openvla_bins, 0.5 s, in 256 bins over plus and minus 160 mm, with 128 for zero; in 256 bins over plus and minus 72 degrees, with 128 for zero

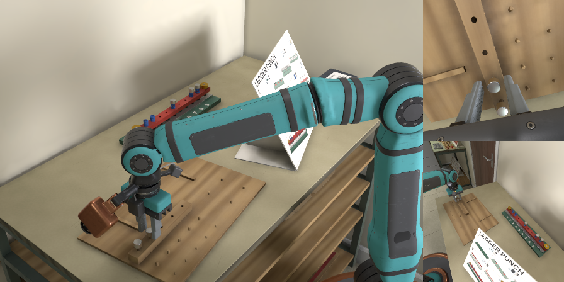R -147 209 1172, 0 83 55, 82 32 -48, 32. Base. Camera 878, 0 -83 -55

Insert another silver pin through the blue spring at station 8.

129 120 122 128 128 128 1 128 128 128
